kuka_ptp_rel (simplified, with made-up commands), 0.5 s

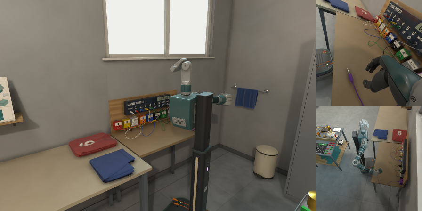R joints 101 119 -111 93 -57 72 110, 246 -523 916, -11 13 -99, 78 62 0, 28, tips 15 25 124, 24 68 125, 6 69 125, -10 40 66, -22 39 59. Torso joints 707. Base. Camera -601 1145 1556, 59 -76 -26, -79 -61 0

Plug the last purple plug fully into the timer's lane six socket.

PTP_REL {A1 -2.70, A2 8.78, A3 -2.55, A4 7.70, A5 -5.26, A6 -16.92, A7 13.02}
GRIP(28.2)
